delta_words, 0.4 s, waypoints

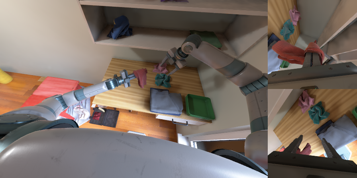R 240 501 485, -15 95 27, 52 31 -80, 85. L 59 546 489, 89 4 45, -17 -89 43, 4. Base. Head 10 58. Camera 1643, 0 85 53, 100 0 0

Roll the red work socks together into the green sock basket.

R right 0 L right 0 tipnear 34 ccw 2 tipright 17 close 4 B500500500
